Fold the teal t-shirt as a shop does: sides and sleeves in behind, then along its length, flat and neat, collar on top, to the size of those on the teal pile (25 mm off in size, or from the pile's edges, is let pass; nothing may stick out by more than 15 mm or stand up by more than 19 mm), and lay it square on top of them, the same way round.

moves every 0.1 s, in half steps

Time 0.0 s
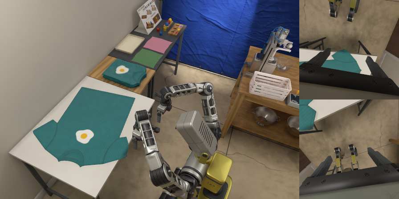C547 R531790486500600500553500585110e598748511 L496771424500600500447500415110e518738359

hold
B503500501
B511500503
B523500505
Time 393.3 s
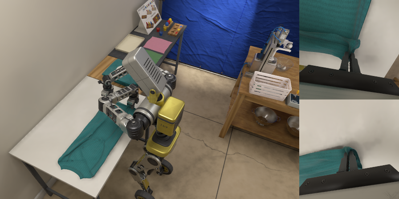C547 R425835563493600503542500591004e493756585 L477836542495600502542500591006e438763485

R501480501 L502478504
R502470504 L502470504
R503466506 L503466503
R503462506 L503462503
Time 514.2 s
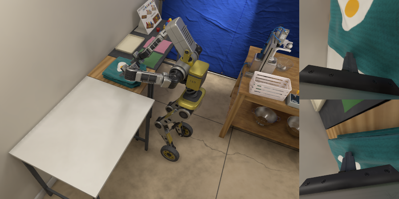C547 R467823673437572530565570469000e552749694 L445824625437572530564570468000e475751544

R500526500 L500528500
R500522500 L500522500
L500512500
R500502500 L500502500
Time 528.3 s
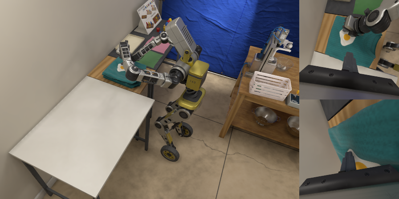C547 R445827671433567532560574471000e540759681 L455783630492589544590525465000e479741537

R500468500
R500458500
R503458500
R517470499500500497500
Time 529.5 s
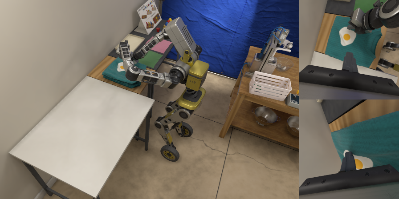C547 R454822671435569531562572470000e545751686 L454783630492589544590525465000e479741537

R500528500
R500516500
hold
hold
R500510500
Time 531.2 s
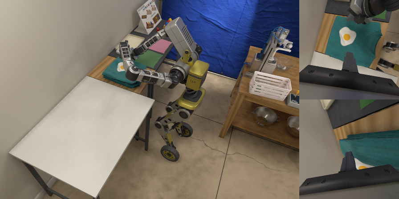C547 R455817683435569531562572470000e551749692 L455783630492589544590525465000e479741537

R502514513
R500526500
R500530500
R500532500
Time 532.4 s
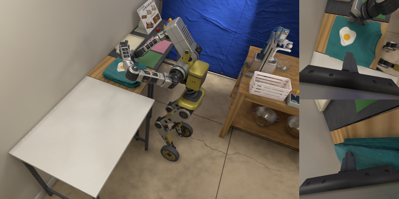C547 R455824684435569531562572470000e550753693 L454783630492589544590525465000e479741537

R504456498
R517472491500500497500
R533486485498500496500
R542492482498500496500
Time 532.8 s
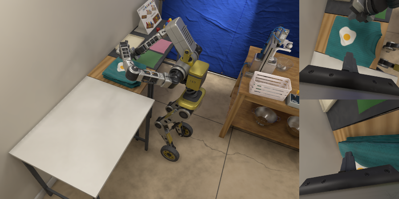C547 R459818683436570531563571470000e553747694 L454783630492589544590525465000e479741537

R540494483498500496500
R524504489
R507516496
R500528500
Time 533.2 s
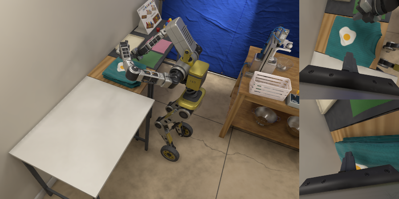C547 R464818680437572531565570469000e555746695 L455783630492589544590525465000e479741537

R500532500
R500532500
R500530500
R500526500
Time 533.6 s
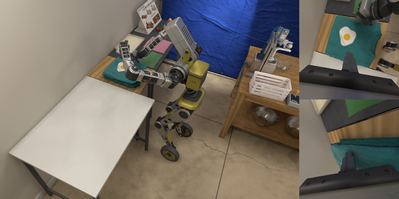C547 R464825680437572531565570469000e553750695 L454783630492589544590525465000e479741537

R500520500
R500512500
R500504500
R500484500
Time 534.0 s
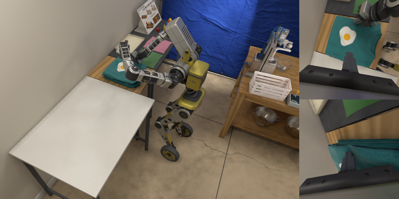C547 R464827680437571531565570469000e553752695 L455783630492589544590525465000e479741537

R500466500e506472497
R500454500
R503458497
R520472491499500499500
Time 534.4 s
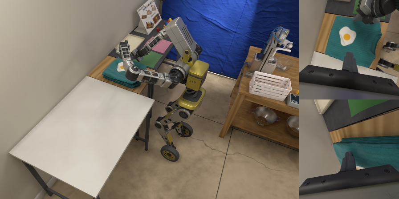C547 R465819680437572531565570469000e554746695 L454783630492589544590525465000e479741537

R536484482498500496500
R546492477497500494500
R543496477
R529506486
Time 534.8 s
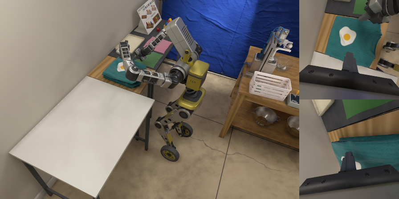C547 R473817676439574529566568468000e558743697 L455783630492589544590525465000e479741537

R510516495
R500526500500500497500
R500530500e489512495
R500532500e490514496
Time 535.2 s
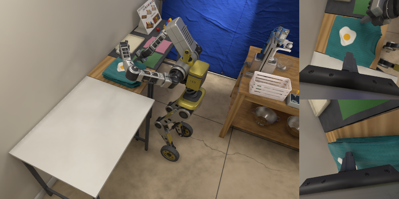C547 R474822675440574529567567468000e557745697 L454783630492589544590525465000e479741537

R500530500e491514497
R500526500
R500522500
hold
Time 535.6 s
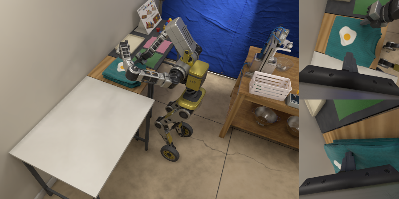C547 R474827675440574529567567468000e556748697 L455783630492589544590525465000e479741537

R500502500
R501484499
R500466500
R500456500
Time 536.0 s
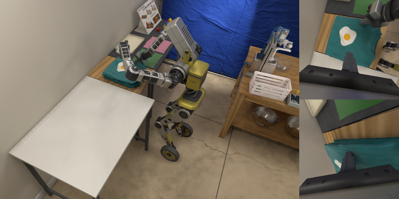C547 R474824675440574529567567468000e557746697 L454783630492589544590525465000e479741537

R500458500
R500472500
hold
hold
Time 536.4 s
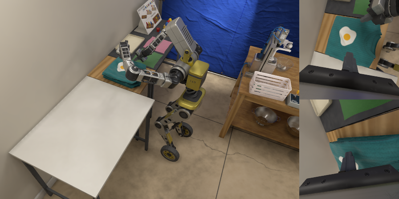C547 R474818675440574529567567468000e558743697 L455783630492589544590525465000e479741537

hold
R499488501494500497500
R499474504487498496500
R499462507483494492500
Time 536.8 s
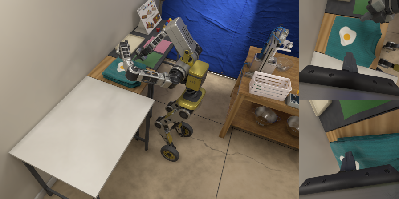C547 R474816676441576526568564466000e560742698 L454783630492589544590525465000e479741537

R500458506481494491500
R497450506477492489500
R499446507474492490500
R500440508473492488500
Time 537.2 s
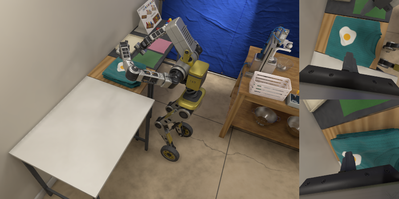C547 R474805677446584509575553460000e566739702 L454783630492589544590525465000e479741537

R502440507473492488500
R500442506473490488500
R500444506476490488500
R499448507477492489500
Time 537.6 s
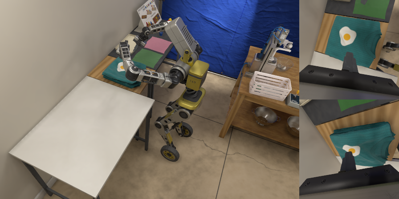C547 R474793679453588490581538456000e569741704 L454783630492589544590525465000e479741537

R500452506478494491500
R502460504481494491500
R500466503484494493500
R499480501
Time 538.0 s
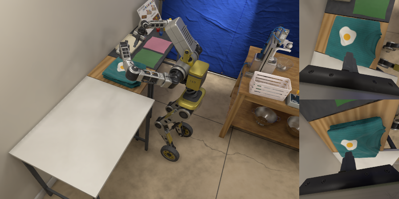C547 R474784680460588475586526455000e568742704 L454783630492589544590525465000e479741537

Re498492496
hold
hold
R492512509506502503500 L486512498499500507500
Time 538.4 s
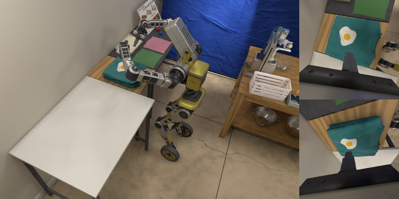C547 R474783680460588474586526455000e568741703 L454783630492589544590525465000e479741537

R484526518511504505500 L472524495498498511500
R477536522514506508500 L460536493498496517500
R471538525517506511500 L454540493498496520500
R467544529520506513500 L449544493498496523500e499504499
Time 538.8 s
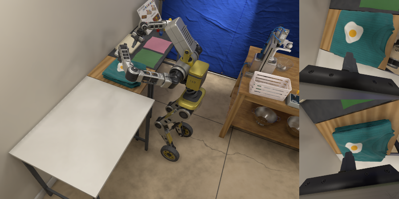C547 R470789684454588484582535455000e566742703 L447790629481589542587535466000e478743537

R466548534523508513500 L443546491498494526500
R464552535523508513500 L440550491497494527500
R462550535525508515500 L436554489497494527500
R460552537525508515500 L435554491497494530500
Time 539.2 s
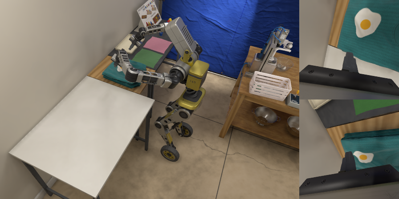C547 R462800691445584502576550458000e563745701 L434801627463584539581550468000e477746537

R462552538525508515500 L436552489497494530500
R463550537525508515500 L439548489497494527500
R464546535525508515500 L442546489498494526500
R468542531523508513500 L447544492497496524500
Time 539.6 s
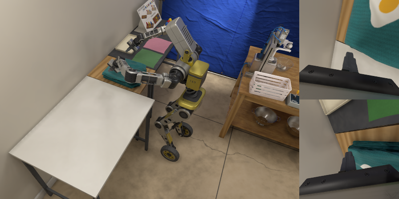C547 R454811699438576519568565465000e557749698 L421811625445576536570565470000e476750540

R471538528519508512500 L452540493498496523500
R475532523516506509500e480534489 L460534493498496520500
R479530519514504508500 L467530494499496516500
R483538512509504505500 L477536501
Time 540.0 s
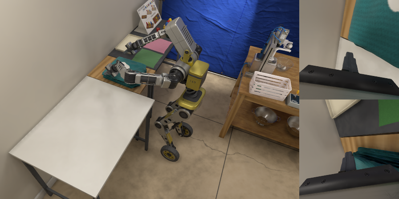C547 R448818704434568531561573471000e552755695 L412819624434568533561574471000e474756543

R486548506 L486548506
R489550500 L490550507
R491542497 L496542510
R490524485 L506524522e499510527
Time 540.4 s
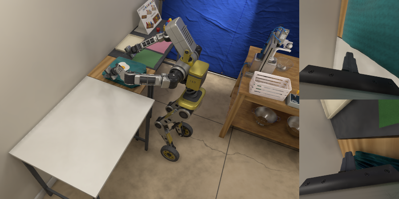C547 R446828704433567533560574471000e548762692 L410829625433567532561574471000e474762547

R486510474 L517508535
R488500472 L517500535499500501500
R492498479 L512500525
R495500490 L507500512
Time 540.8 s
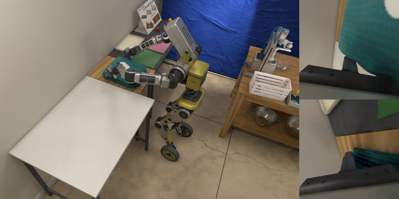C547 R444829700433567533560574471000e546763690 L413830632433567532560574471000e474762553

R497500494
L500500500
hold
hold
hold
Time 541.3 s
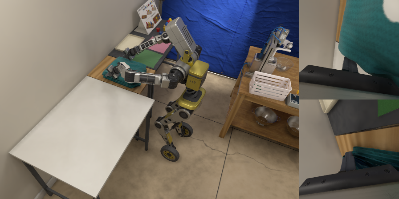C547 R443829699433567533560574471000e546764689 L413830632433567532560574471000e474762553

R508500515 L492500482
R518500528 L488500464
R537500519498500496500 L507500452498500496500
R555500500497500494500 L535500454498500493500
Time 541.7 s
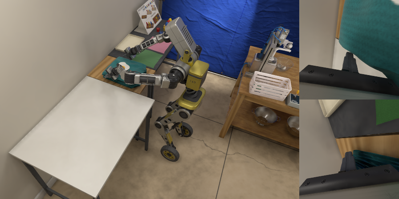C547 R447829702434568532561574471000e549762693 L413830626434568532561573470000e474762548

R563498485497500492500 L551500460497500492500
R557500477497500492500e528470523 L553500473496500493500e503482470
R527502471497500494500 L542500501497500494500
R499502466 L526500527
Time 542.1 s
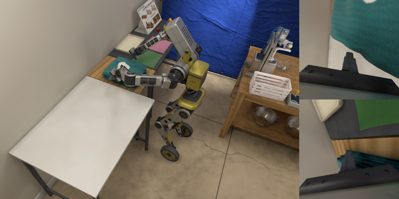C547 R458829698437571531564570469000e554757698 L423830621437572531564570469000e474759541

R488504469 L515502533
R489502479 L509502522
R494500489 L507498512
R499500499 L502500504
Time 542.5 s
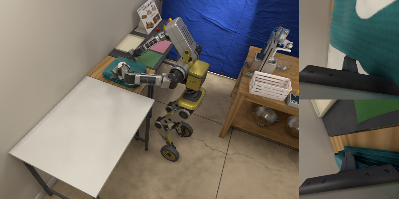C547 R456829693437572530564570469000e552757695 L425830626438572530565569469000e474759545

R508500515 L492500485
R518500528 L489500468
R537500519500500497500 L508500456499500499500
R555500500497500494500 L534498455497500494500
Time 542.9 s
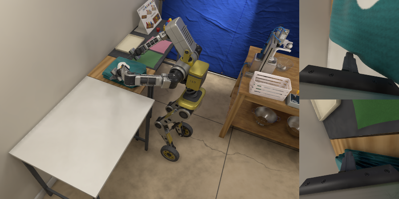C547 R460829697438572530565569469000e555757699 L425830620438572530565569468000e474759540

R562500484496500493500 L551498460496500493500e507486460
R556500476497500494500 L556500473497500494500e506486473
R529502469498500496500 L542502501498500496500
R499500466 L526500525
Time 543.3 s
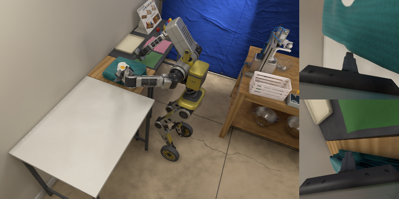C547 R470829692440575529568566467000e561754703 L435830615441575529568566467000e475757535

R486502471e478496482 L515500531
R489502479 L508500524
R494498489 L505500513
R499500499 L501502501
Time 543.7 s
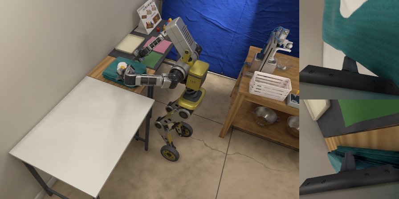C547 R468829687441575529568566467000e557753700 L438830620441576529568565467000e475757539

R508500515 L494502483
R518500528 L489500468
R539498517500500497500 L509498459499500499500
R559500498497500494500 L535498456497500494500
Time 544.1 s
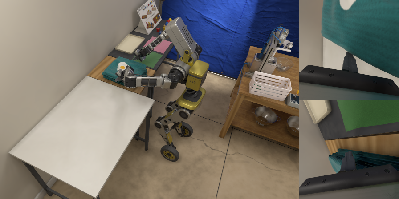C547 R472829691441576529568565467000e561753703 L437830614442576528568565467000e475757534

R569498482497500494500 L553498462497500494500
R560500474497500494500e524486512 L553500473497500494500
R530502468 L540502499
R500500465 L526502522e494492527
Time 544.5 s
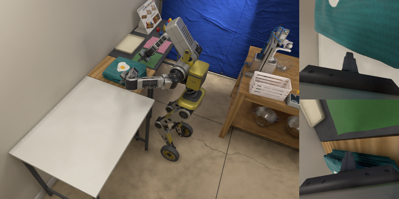C547 R484829686444578527570562466000e567750706 L448829609444578527571562466000e477757528

R488502469 L517500529
R489502479 L509500522
R494500489
L500500503
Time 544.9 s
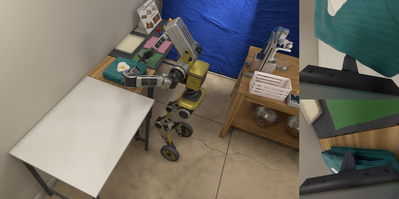C547 R482829681444578527571562466000e563750703 L450830614444579527571562466000e476756534

R506500514 L492500485
R518500528499500499500 L491500469
R543498518498500496500 L513500460498500496500
R566498496497500494500 L537498458497500494500
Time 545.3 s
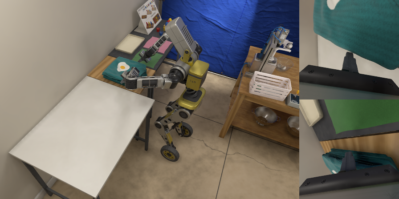C547 R486829685445579527571561465000e567750706 L450830608445579527571561465000e477756528

R576500481497500494500e545510525 L551498463497500494500
R567500472497500494500e535510519 L554500474497500494500
R533502465498500496500e501506501 L541500497e499492507
R500500462 L523500519
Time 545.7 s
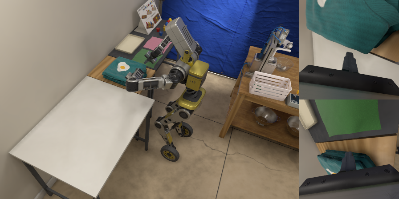C547 R499829679448582525573558464000e574751710 L460829603448582525574558464000e478756524

R486502465 L512502528
R488502475 L508502521
L505498510
R499500499 L501500501
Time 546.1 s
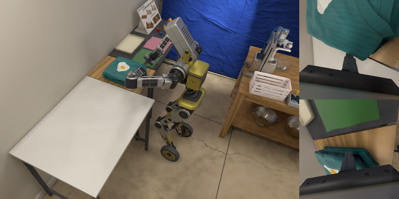C547 R497829674448582525574558464000e569752707 L462829608448582525574558464000e477755529

R506500517 L495500487
R514496532 L488498475
R517484535 L486484471
R514470526499500499500 L489470476499500499500
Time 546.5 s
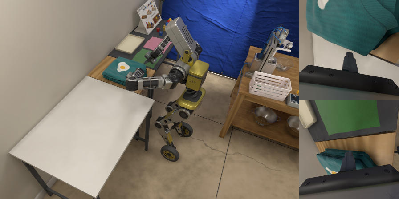C547 R499828679448582525574558464000e574751710 L460828604448582525574558464000e478755524

R503452514497500492500 L491452489496500493500
R496442504495500487500e508456491 L493442502494500489500
R494460500495500490500e503466491 L496460504495500490500
L500486503
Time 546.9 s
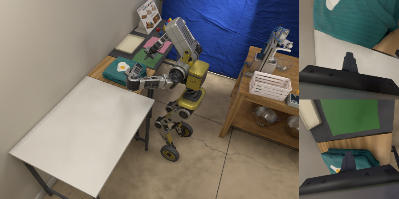C547 R499818681453585523577552463000e577744709 L459818602453585523577552462000e480750521

hold
R500500500
R497498500500500500510 L499498501501500499510
R490490502496498499509 L495488506503500494500
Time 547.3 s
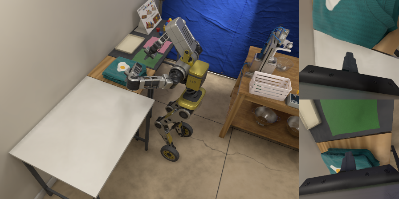C547 R499818681454586522577551463000e577744709 L459818603454586523577551462000e480750521

R480482503491498497518 L486478512503500491521
R472474507489496498500 L484468518504502487500
R468470505487496496524 L482464522507502484515
R465464505486496495500 L484458526508502483500e503482506
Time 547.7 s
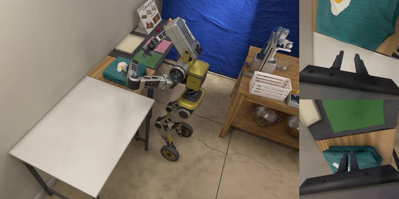C547 R494813682455588515579547461008e577743709 L456812606462589526581545463036e481748521

R463458504483494495539 L484452529509502481518
R462454503480492495500 L484450532509502481500
R463452501480494495540 L487450534508502483517
R463450498479494496521 L491450538509504484500
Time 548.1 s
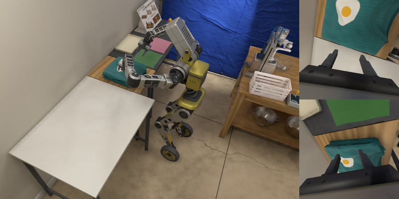C547 R486803682459591501583538459056e575743708 L453802613475591532586536465071e481745525

R465448497479494499529 L497448541511504486517
R469448495480496501500 L500450544509504487500
R472448495482496499515 L503454544508504488513
R474452492482496499500 L506458544508502488500
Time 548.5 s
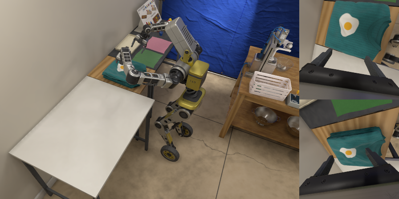C547 R479792681460590485585531457100e571744706 L453791622485591539588530464101e479743531

R477456492483496501510 L508462541508502488509
R481460494486498500500 L508468535508502491500
R486468495489498500500 L508474529505502494500
R493482496 L503486517
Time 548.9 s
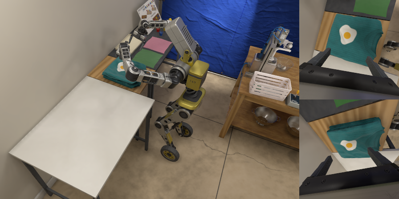C547 R475784680460588475586526455110e567744704 L454784629492590544590526465110e479741536

L502496507501500499500
hold
hold
R499500501
